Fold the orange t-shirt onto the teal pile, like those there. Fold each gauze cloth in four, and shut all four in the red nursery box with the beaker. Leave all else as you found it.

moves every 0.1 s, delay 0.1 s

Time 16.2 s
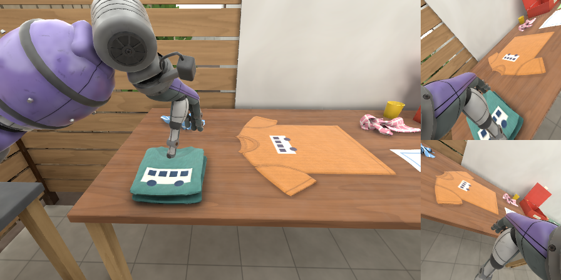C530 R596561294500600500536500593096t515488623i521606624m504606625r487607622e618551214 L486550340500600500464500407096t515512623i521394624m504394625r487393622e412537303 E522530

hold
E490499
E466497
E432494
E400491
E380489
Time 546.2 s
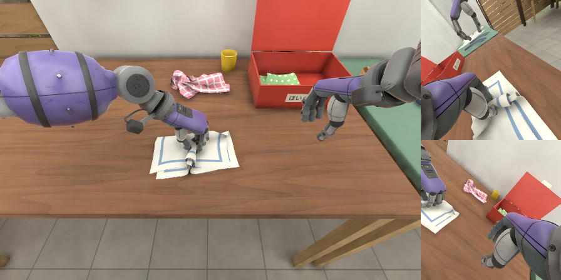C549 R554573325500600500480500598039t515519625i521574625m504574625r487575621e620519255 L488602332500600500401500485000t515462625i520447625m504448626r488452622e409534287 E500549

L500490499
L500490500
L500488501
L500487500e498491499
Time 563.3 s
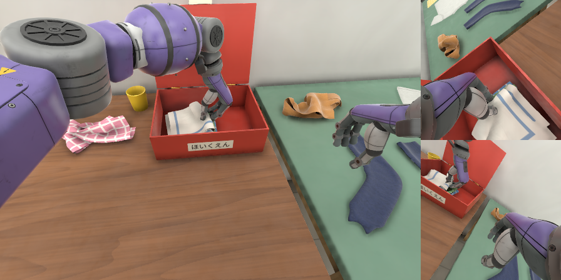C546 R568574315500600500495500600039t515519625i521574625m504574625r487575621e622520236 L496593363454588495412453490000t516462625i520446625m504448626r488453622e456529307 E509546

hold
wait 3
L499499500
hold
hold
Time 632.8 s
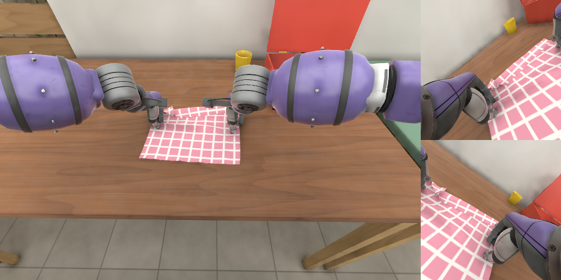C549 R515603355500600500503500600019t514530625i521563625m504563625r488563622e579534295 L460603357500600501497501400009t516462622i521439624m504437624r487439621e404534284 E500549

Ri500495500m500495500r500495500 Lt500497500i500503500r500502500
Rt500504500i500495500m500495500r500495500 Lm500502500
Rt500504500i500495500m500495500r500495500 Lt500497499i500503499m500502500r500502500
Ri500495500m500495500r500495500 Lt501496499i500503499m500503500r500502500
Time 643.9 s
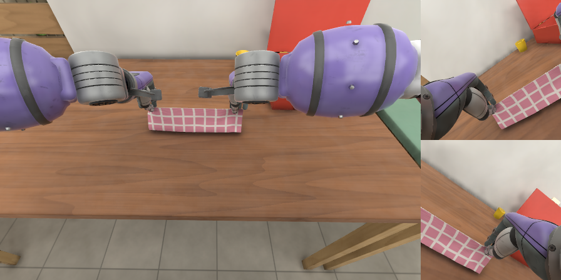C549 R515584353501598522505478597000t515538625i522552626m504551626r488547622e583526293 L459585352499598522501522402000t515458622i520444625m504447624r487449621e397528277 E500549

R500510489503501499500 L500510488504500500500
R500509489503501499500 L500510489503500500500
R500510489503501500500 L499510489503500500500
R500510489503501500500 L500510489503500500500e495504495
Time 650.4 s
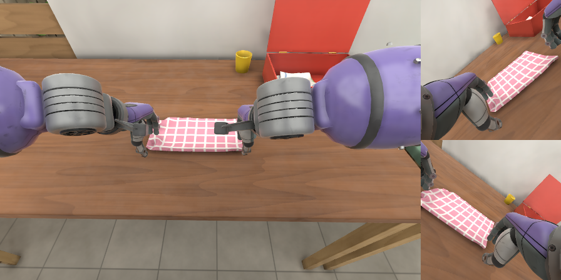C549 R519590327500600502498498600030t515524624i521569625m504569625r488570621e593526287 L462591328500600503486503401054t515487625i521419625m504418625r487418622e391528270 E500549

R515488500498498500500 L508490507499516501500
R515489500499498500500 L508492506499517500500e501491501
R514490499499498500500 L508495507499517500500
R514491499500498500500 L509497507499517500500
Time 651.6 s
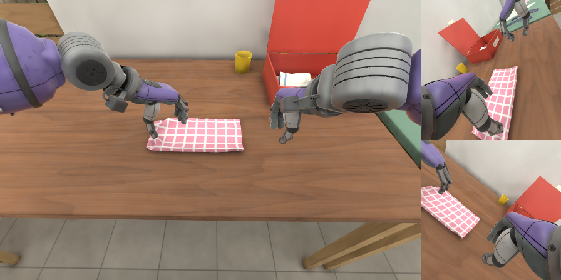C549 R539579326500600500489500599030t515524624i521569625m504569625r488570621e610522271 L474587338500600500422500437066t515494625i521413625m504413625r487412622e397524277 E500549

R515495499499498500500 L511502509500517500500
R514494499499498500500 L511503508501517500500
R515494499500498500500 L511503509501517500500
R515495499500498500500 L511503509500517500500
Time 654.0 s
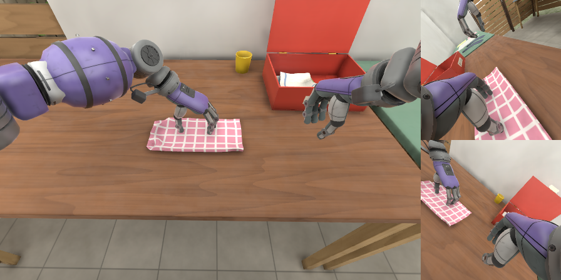C549 R555574325500600500482500598030t515524624i521569625m504569625r488570621e620522255 L488601349500600500400500501066t515494625i521413625m504413625r487412622e422540294 E500549

L500506500
L500505500
L500504500
L499504500
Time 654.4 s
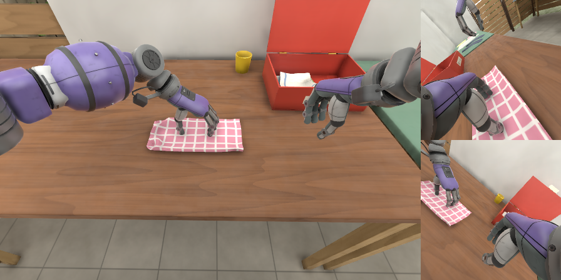C549 R555574325500600500482500598030t515524624i521569625m504569625r488570621e620522255 L488603349500600500400500501066t515494625i521413625m504413625r487412622e423541294 E500549

hold
L499504500
Lt499499500
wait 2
Lt500494500i500506500m500505500r500505500
Lt500495500
Lt500495500
Lt500495500i500505500m500505500r500505500
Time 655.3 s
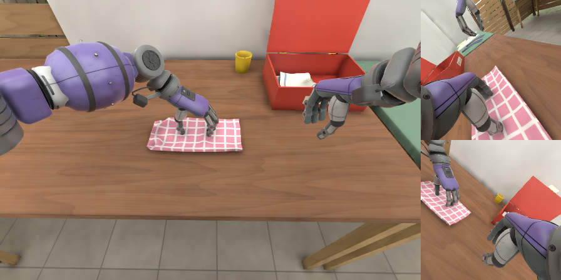C549 R555574325500600500482500598030t515524624i521569625m504569625r488570621e620522255 L489603349501600500400501501061t515493624i521417625m504416625r487416622e423541294 E500549

Lt500495500i500505500m500505500r500505500
Lt500495500i500505500r500505500
Lt500495500i500505500m500505500r500505500
Lt500495500i500505500m500504500r500506500
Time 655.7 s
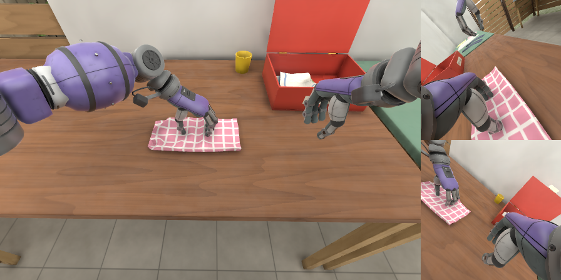C549 R555574325500600500482500598030t515524624i521569625m504569625r488570621e620522255 L489603349501600500400501501054t515490624i521421625m504421625r487422622e423541294 E500549

Lt500495500i500505500m500504500r500506500
Lt500495500i500505500m500504500r500506500
Lt500495500i500505500m500504500r500506500
Lt500495500i500505500m500504500r500506500
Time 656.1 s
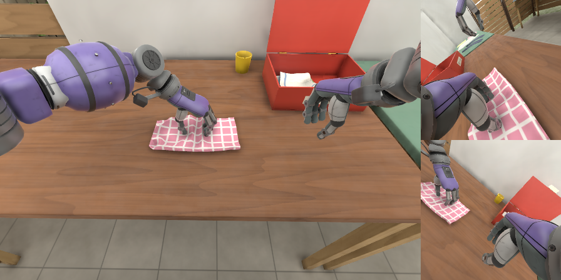C549 R555574325500600500482500598030t515524624i521569625m504569625r488570621e620522255 L489603349501600500400501501046t515487624i521425625m504426625r487429622e423541294 E500549

Lt500495500i500505500m500504500r500506500
Lt501494500i500505500m500504500r500506499
Li500505500m500504500r500506499
Lt501494500i500505500m500504501r500506500
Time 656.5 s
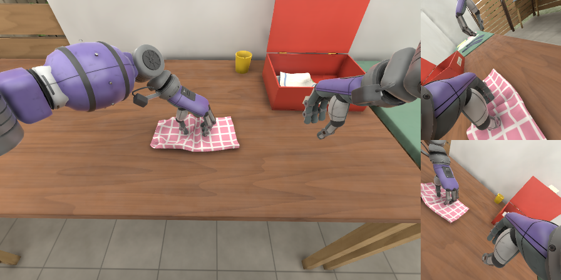C549 R555574325500600500482500598030t515524624i521569625m504569625r488570621e620522255 L489603349501600500400501501039t514483624i521429625m504430625r487435622e423541294 E500549

Lt500494500i500505500m500504501r500505500
Lt500494500i500505500m500504500r500505500
L499505500t500494500i500505500m500505500r500506500
Lt500494500i500505500m500505500r500505500
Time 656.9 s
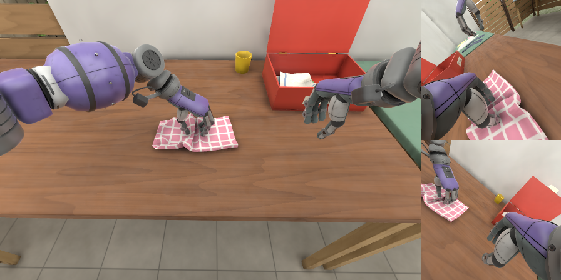C549 R555574325500600500482500598030t515524624i521569625m504569625r488570621e620522255 L489603349501600500400501501028t515478625i521434626m504436625r487442622e423541294 E500549

Lt500494500i500505500m500505500r500506500
Lt500493500i500506500m500505500r501506500
Lt500493500i500506500m500505500r501506500
Lt501492499i500506499m500505500r500506499
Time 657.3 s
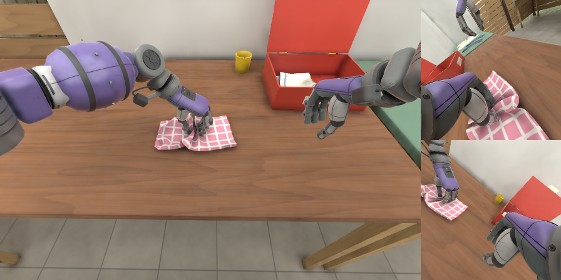C549 R555574325500600500482500598030t515524624i521569625m504569625r488570621e620522255 L489603349500600500400500501017t514474625i521440626m504442625r487448622e423541294 E500549

Lt501492499i500506500m500505500
Lt501496499i500505500m500505500
Li500505500m500505500
Li500506500m500505500
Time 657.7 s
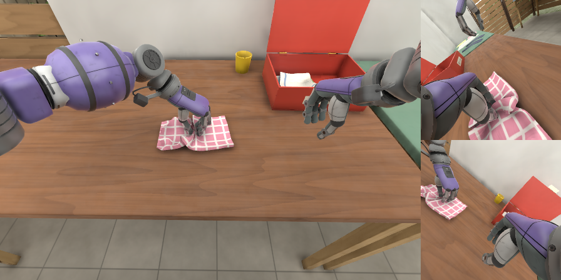C549 R555574325500600500482500598030t515524624i521569625m504569625r488570621e620522255 L489603349500600500400500501007t515470625i521446626m504448625r487453622e423541294 E500549

Li500505499m500505500
Li500505499
Lt501492498i500502499m500501499
Lt501486497i499504498m500502498
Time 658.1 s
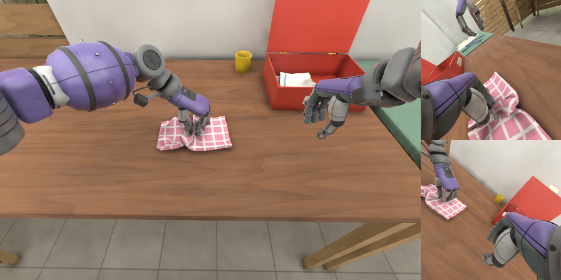C549 R555574325500600500482500598030t515524624i521569625m504569625r488570621e620522255 L489603349501600500400501501005t515471625i521451625m504452626r487453621e423541294 E500549

Lt502481495i499507497m501504498
hold
hold
hold
Lt502482495m500505498
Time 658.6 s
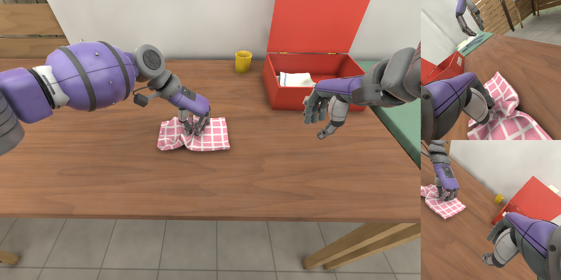C549 R555574325500600500482500598030t515524624i521569625m504569625r488570621e620522255 L489603349500600500400500501002t514470625i521453624m504452626r487453621e423541294 E500549

hold
hold
Li499506498
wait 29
L498504500
L498503500
L499500500
L499497500
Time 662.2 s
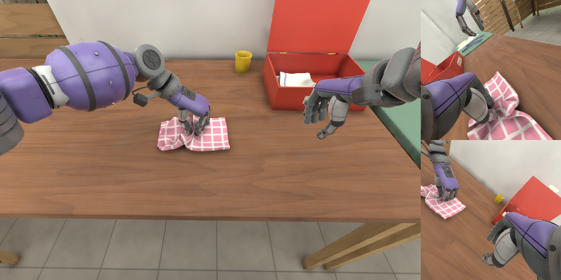C549 R555574325500600500482500598030t515524624i521569625m504569625r488570621e620522255 L489603349500600500400500501002t514469625i520452625m504452626r487453621e423541294 E500549

L499495500
L499492500
L500491500
L500490500
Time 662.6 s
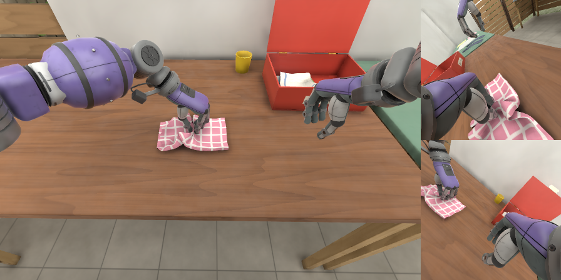C549 R555574325500600500482500598030t515524624i521569625m504569625r488570621e620522255 L488601349500600500400500501002t514468625i520451625m504451626r487453621e423540294 E500549

L500490500
L500488500
L500487500
L499486500
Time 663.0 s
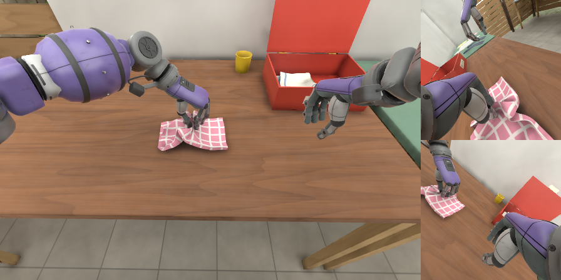C549 R555574325500600500482500598030t515524624i521569625m504569625r488570621e620522255 L488596349500600500400500501002t514468625i520451625m504451626r487453621e422538294 E500549

L499486500e498490501
L499484500e498489501
L500483500e499490501
L500483500e499491500
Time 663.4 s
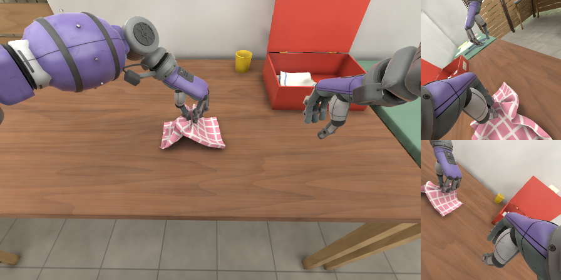C549 R555573325500600500482500598030t515524624i521569625m504569625r488570621e620522255 L488589349500600500400500501002t514468625i520451625m504451626r487453621e421534294 E500549

L499484500
L499482501
L499482500
L500483500
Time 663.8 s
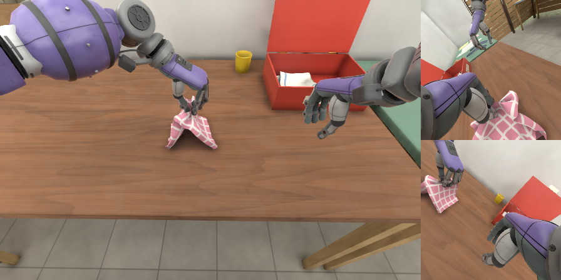C549 R555573325500600500482500598030t515524624i521569625m504569625r488570621e620522255 L488582349500600500400500501002t514468625i520451625m504451626r487453621e420531294 E500549

L500483500
L499483500
L499483500
L498483499
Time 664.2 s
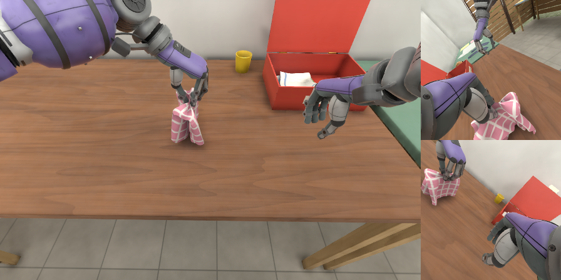C549 R555573325500600500482500598030t515524624i521569625m504569625r488570621e620522255 L488576349500600500400500501002t514468625i520451625m504451626r487453621e420528293 E500549

L498482499
L497482499500499500500e497488498
L497483498
L497483498500498500500
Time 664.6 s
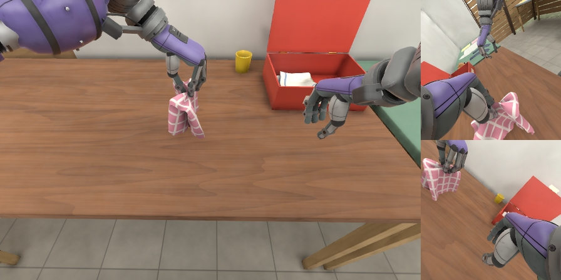C549 R555573325500600500482500598030t515524624i521569625m504569625r488570621e620522255 L487568348500600500400500500002t514468625i520451625m504451626r487453621e419524293 E500549

L497486499
L498490499
hold
L500498500
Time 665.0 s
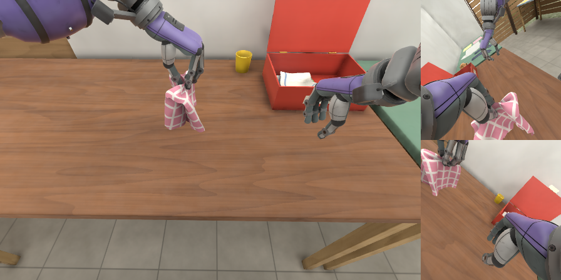C549 R555573325500600500482500598030t515524624i521569625m504569625r488570621e620522255 L486563348500600500400500499002t514468625i520451625m504451626r487453621e418521292 E500549

hold
hold
hold
hold
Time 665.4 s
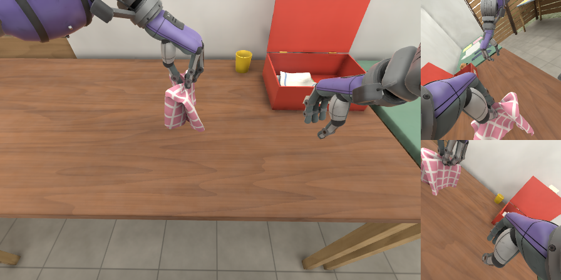C549 R555573325500600500482500598030t515524624i521569625m504569625r488570621e620522255 L486562348500600500400500499002t514468625i520451625m504451626r487453621e418521292 E500549

hold
hold
hold
hold
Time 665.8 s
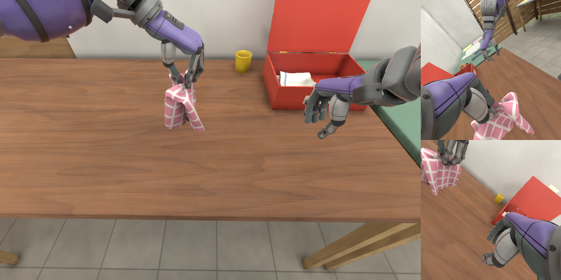C549 R555573325500600500482500598030t515524624i521569625m504569625r488570621e620522255 L486562348500600500400500499002t514468625i520451625m504451626r487453621e418521292 E500549

hold
hold
hold
hold
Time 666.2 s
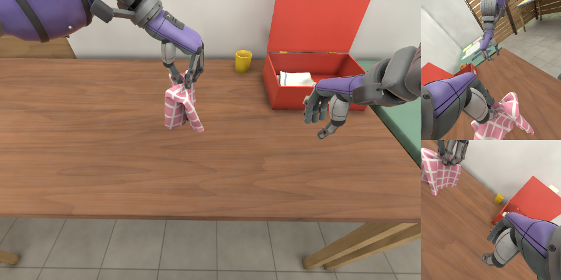C549 R555573325500600500482500598030t515524624i521569625m504569625r488570621e620522255 L486562348500600500400500499002t514468625i520451625m504451626r487453621e418521292 E500549

hold
L496499500500499500500
L491498499
L484497499500498500500
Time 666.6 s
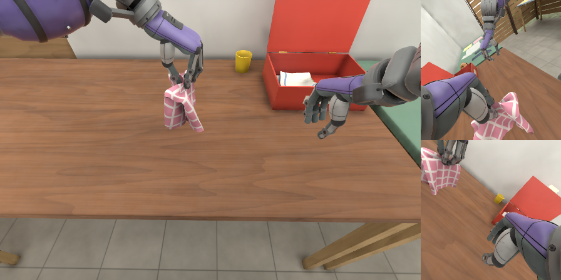C549 R555573325500600500482500598030t515524624i521569625m504569625r488570621e620522255 L485562348500600500400500498002t514468625i520451625m504451626r487453621e418521292 E500549

L479497498500497500500
L476497498500497500500
L476497498500497500500e483496489
L476497499500497500500
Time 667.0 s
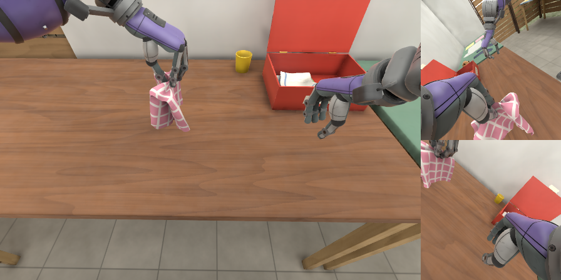C549 R555573325500600500482500598030t515524624i521569625m504569625r488570621e620522255 L476561347500600500400500495002t514468625i520451625m504451626r487453621e412521289 E500549

L477496499500497500500
L476497498499497500500
L476497498500497500500
L476497498500497500500
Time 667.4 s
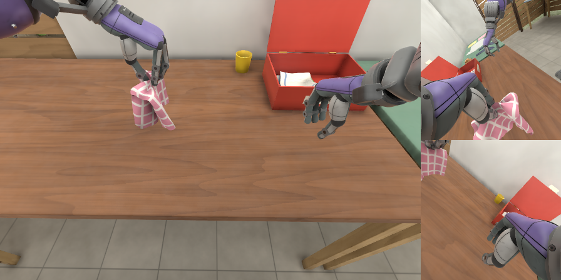C549 R555573325500600500482500598030t515524624i521569625m504569625r488570621e620522255 L466559346501600500401501490002t514468625i520451625m504451626r487453621e406520285 E500549

L477497498500497501500
L476497499499496501500
L476496499500496500500e489498491
L476496498500497500500e488496489
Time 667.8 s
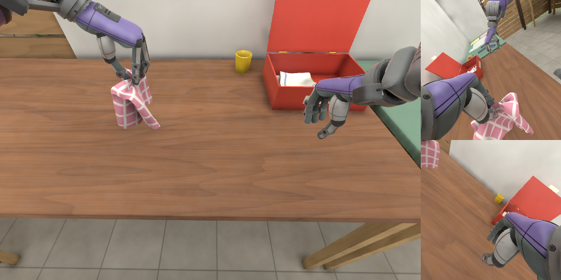C549 R555573325500600500482500598030t515524624i521569625m504569625r488570621e620522255 L456558345500600500401500485002t514468625i520451625m504451626r487453621e401520281 E500549

L476497498500497500500
L477497498500497500500
L477497499500497500500
L476496499500497500500
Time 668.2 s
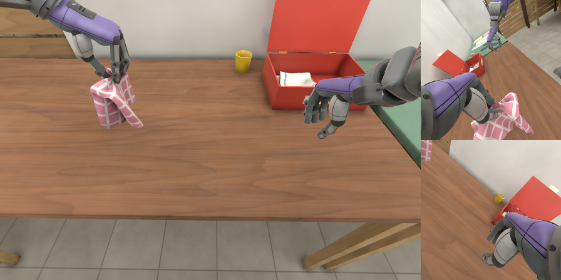C549 R555573325500600500482500598030t515524624i521569625m504569625r488570621e620522255 L447557344500600500402500481002t514468625i520451625m504451626r487453621e396520276 E500549

L476497498500497500500
L476497498500497501500
L477497498500497501500
L482497499500497500500
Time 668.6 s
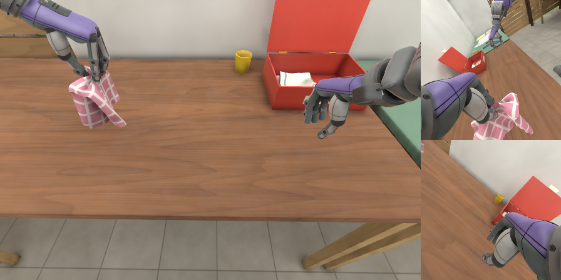C549 R555573325500600500482500598030t515524624i521569625m504569625r488570621e620522255 L437555343500600500403500477002t514468625i520451625m504451626r487453621e393520272 E500549

L488498499
L494499500
hold
hold
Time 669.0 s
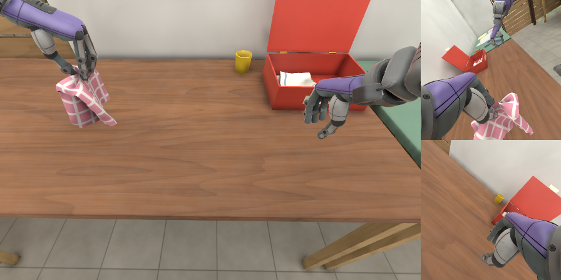C549 R555573325500600500482500598030t515524624i521569625m504569625r488570621e620522255 L432555343500600500403500474002t514468625i520451625m504451626r487453621e391520271 E500549

hold
hold
hold
B502499499
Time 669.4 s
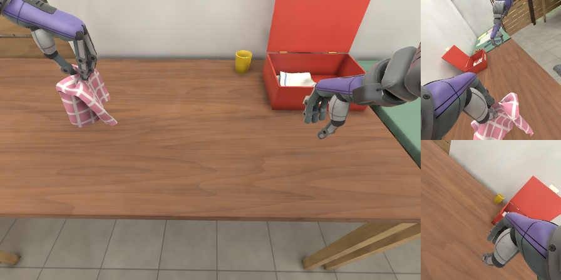C549 R555573325500600500482500598030t515524624i521569625m504569625r488570621e620522255 L432555343500600500403500475002t514468625i520451625m504451626r487453621e391520271 E500549

B504495497
B508490494
B512485491
B516480487
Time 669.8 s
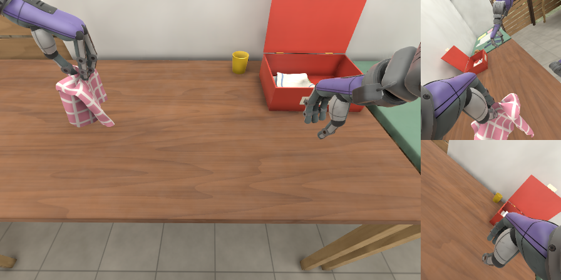C549 R555573325500600500482500598030t515524624i521569625m504569625r488570621e619522255 L432555343500600500403500475002t514468625i520451625m504451626r487453621e391520270 E500549

B519475485
B521471483
B524468480
L501500500 B526465478
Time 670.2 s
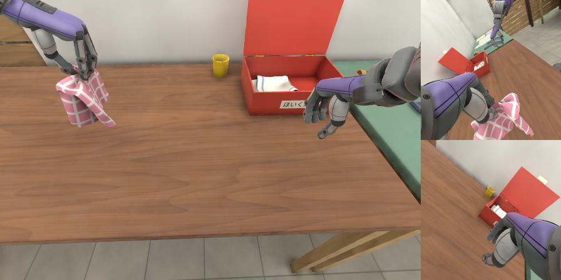C549 R555573325500600500482500598030t515524624i521569625m504569625r488570621e620522255 L432555343500600500403500475002t514468625i520451625m504451626r487453621e392520271 E500549

B528463477
B530461476
B530461476
B529461476
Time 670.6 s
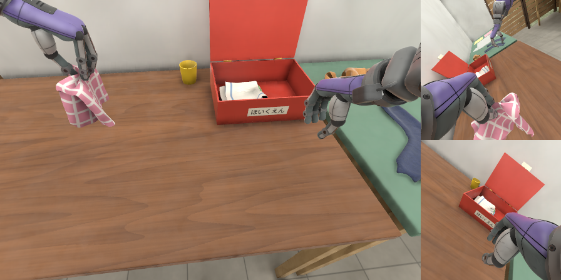C549 R555573325500600500482500598030t515524624i521569625m504569625r488570621e617522254 L432555343500600500403500475002t514468625i520451625m504451626r487453621e389520268 E500549

B529462477
B529462477
B527464478
B525467480
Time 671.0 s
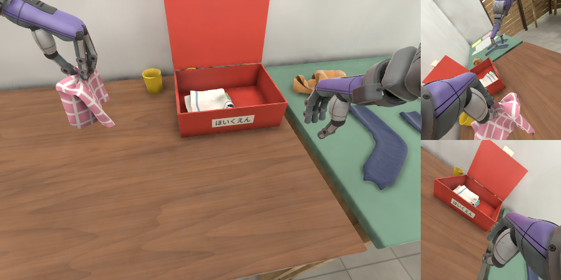C549 R555573325500600500482500598030t515524624i521569625m504569625r488570621e618522254 L432555343500600500403500475002t514468625i520451625m504451626r487453621e389520268 E500549

B523470481
B520474484
B516479486
B513483489
